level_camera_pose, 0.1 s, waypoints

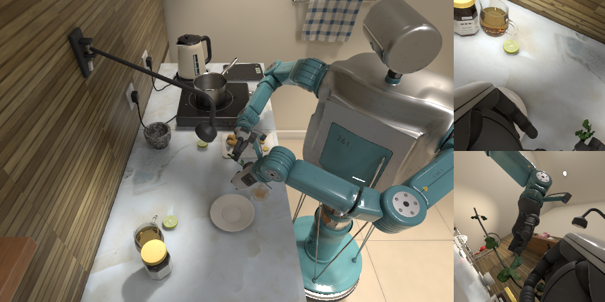R 22 735 694, -40 55 -73, 3 -79 -61, 0, tips 18 40 106, 19 51 108, 7 45 63. L 47 684 611, 3 56 83, 68 -62 39, 8, tips 15 -30 124, 16 -63 125, 6 -44 75. Camera 849, 0 70 71, 100 0 0
R505684424460555427503421439000t500500500i500500500m500500500 L512671403503556583568438539008t500500500i500500500m500500500

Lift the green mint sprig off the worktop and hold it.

R505684424460556427503421438001t501505497i501495497m500499501 L512674408503556583569439539009m500500499
